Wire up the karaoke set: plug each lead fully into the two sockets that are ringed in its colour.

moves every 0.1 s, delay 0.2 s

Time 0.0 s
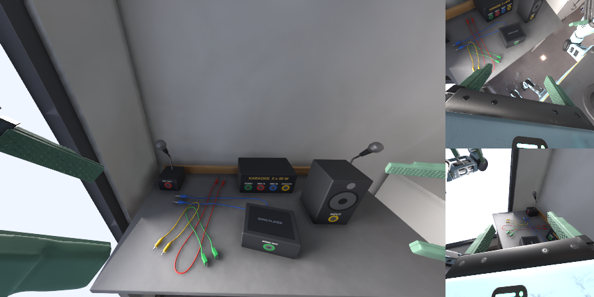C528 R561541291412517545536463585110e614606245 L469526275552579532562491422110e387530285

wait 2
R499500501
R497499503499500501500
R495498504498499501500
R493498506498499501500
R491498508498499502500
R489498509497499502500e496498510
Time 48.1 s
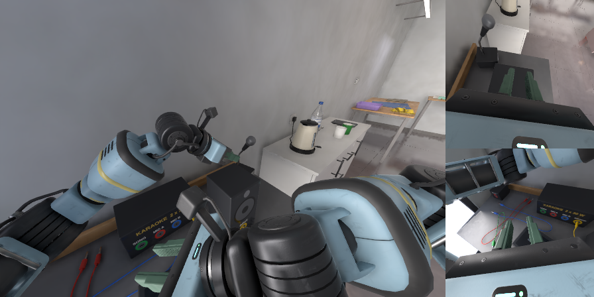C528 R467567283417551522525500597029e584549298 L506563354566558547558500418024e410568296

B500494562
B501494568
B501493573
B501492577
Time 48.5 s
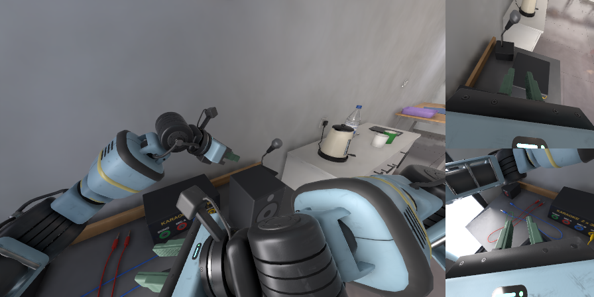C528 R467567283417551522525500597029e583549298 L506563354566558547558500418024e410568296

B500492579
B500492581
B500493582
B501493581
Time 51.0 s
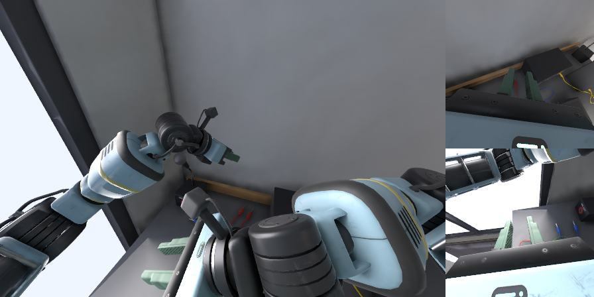C528 R469570285418553522526500597037e586551297 L506563354566558547558500418024e410568296

R515537527498502495500e516509493
R515538527499501496500e516511492
R516539528499501496500
R516537528499501497500
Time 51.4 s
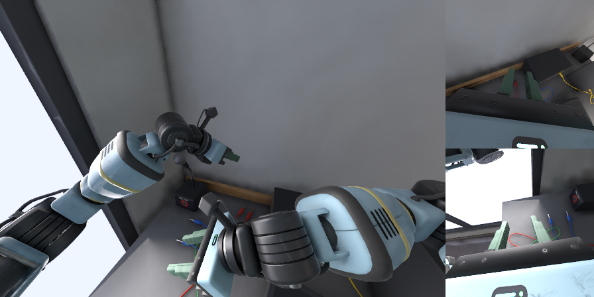C528 R475585296423560522528500596046e593555294 L506563354566558547558500418024e410568296

R515538527499501497500
R514535526e508509494
R513533524500500499500
R512528520
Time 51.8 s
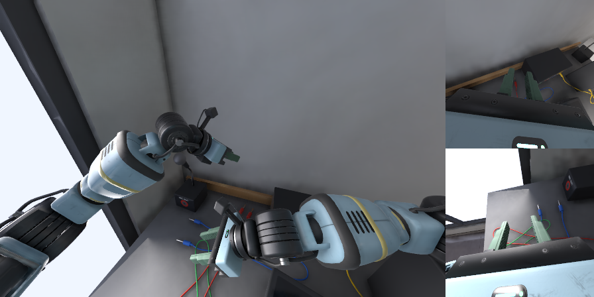C528 R481602308426563523529500596046e598562291 L506563354566558547558500418024e410568296

R510524517
R507518513
R505513510
R503506505
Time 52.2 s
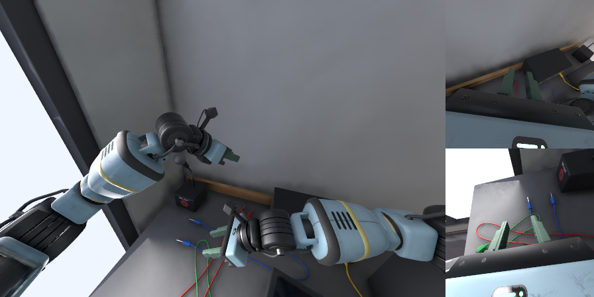C528 R487614317427564523530500596046e600565289 L506563354566558547558500418024e410568296

R501502502
hold
R500500500
R501498500
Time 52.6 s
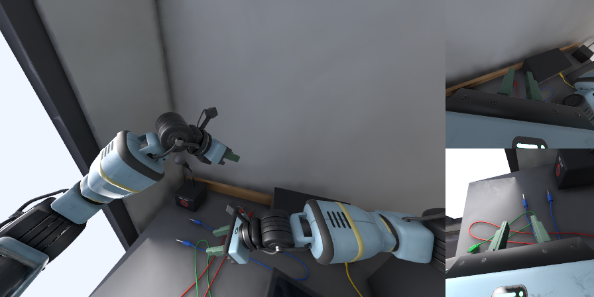C528 R488618320427564523530500595046e601566288 L506563354566558547558500418024e410568296

R504490499
R505482499e506484500
R499481502e500484503
R489488508
R476504515500499502500
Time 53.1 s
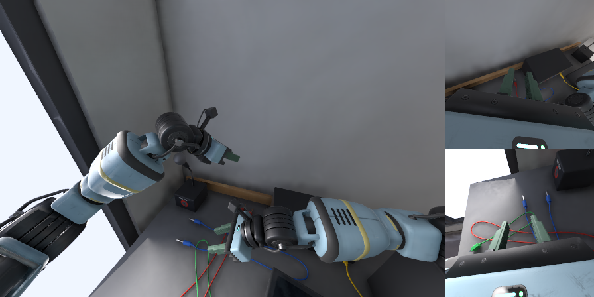C528 R489614319427564523530500595046e602563288 L506563354566558547558500418024e410568296

R467520519500499503500
R464528519501499504500
R467529517502499505500e467522508
R476529512502499505500e475520504
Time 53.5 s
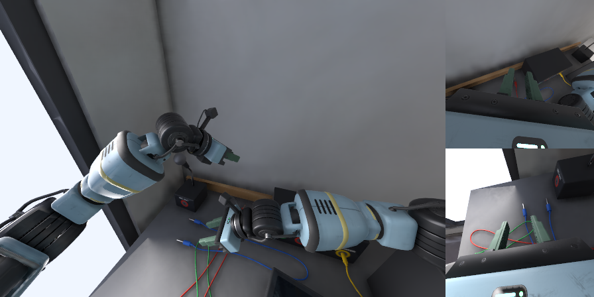C528 R481615325425562522529500596046e594564292 L506563354566558547558500418024e410568296

R484527508501500505500e483519501
R490524504
R494518502
R498508502
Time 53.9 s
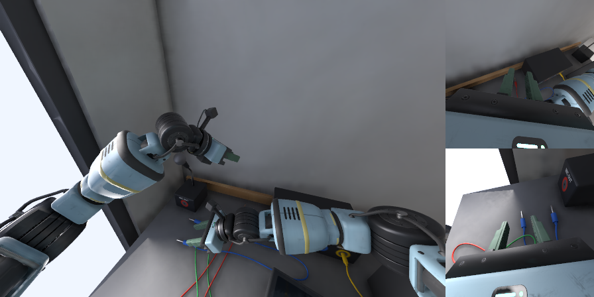C528 R470627331421556523528501596046e582573295 L506563354566558547558500418024e410568296

R500503500
R500500500
hold
hold
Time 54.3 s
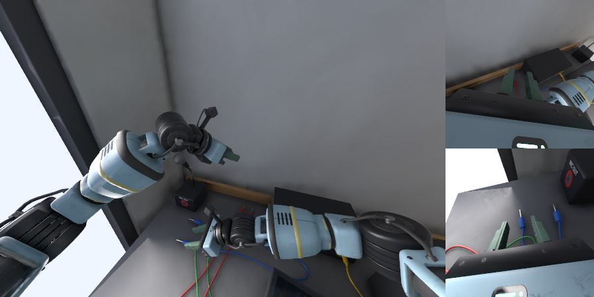C528 R468632331420556523528501596046e580576294 L506563354566558547558500418024e410567296

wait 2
R494507502501500501485
R488515503
R487520503
R489522503500501500500
R494519502
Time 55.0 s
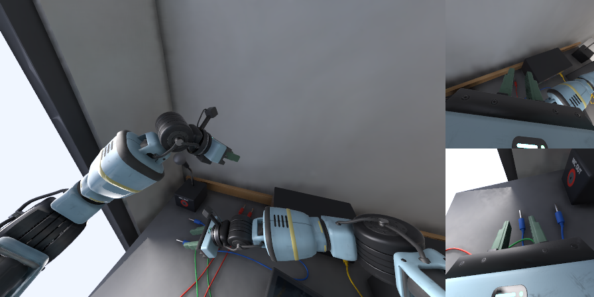C528 R466635332420555524528500596031e577578294 L506563354566558547558500418024e410568296

R498514501
R500507501
R500505500
R500505500500500499469
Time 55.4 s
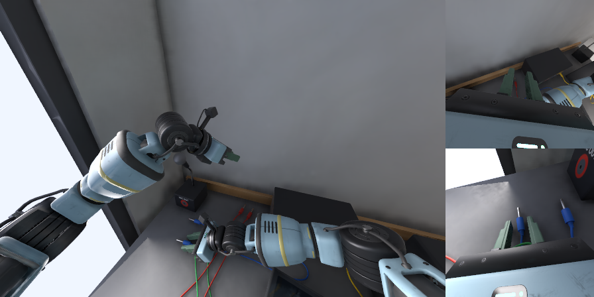C528 R463642333420555524529500596031e572582294 L506563354566558547558500418024e410567296

hold
hold
hold
hold
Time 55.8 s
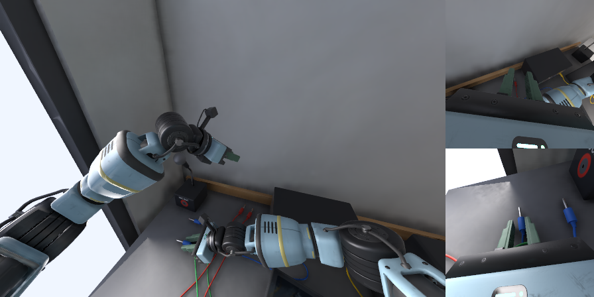C528 R462642332419554523528501596015e572582294 L506563354566558547558500418024e410568296

hold
hold
hold
R505500512500501498500e496487505 L500492493
R509493521500502496500e495473511 L500484484
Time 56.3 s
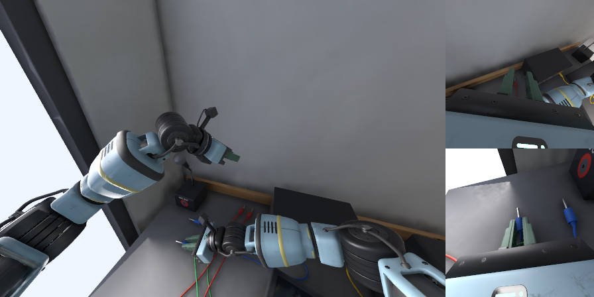C528 R462642332419554524528501596013e572582294 L506563354566558547558500418024e410568296

R512483529500502496500e498471510 L499478479
R513475529499501496500e502479506 L500478477
R515464529499502495500 L500478479
R515460520498502495500 L500486485500500500500
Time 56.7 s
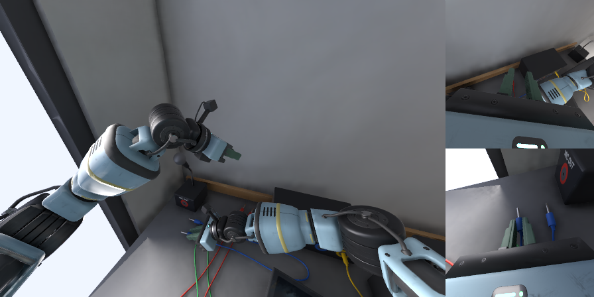C529 R466638341422558525531499595013e571574297 L506556347566558547558500418024e409565296

R512458502499502496500 L500493493
R508460482499502496500
R503466467
R500472458500501498500
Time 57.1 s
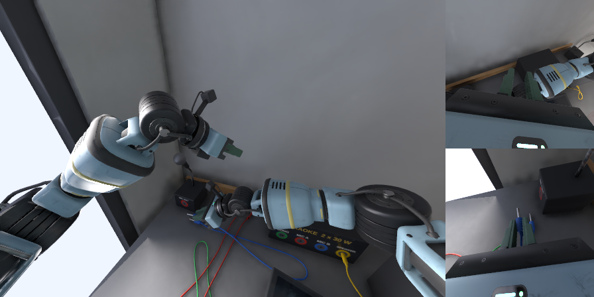C529 R472621346427563526533499594013e575562299 L506551342566558547558500418024e408562297

R498479454
R496481453
R495484451e510508497
R495485450e504506499
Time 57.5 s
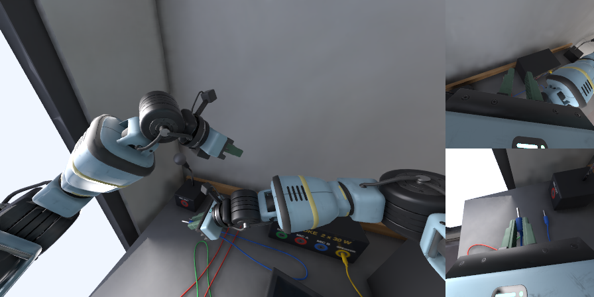C528 R471609328429565527534498594013e582552298 L506551342566558547558500418024e409562297

R495486450e500506500
R495487451500501500500e495507501
R495488452e491505503
R495490454e487505504
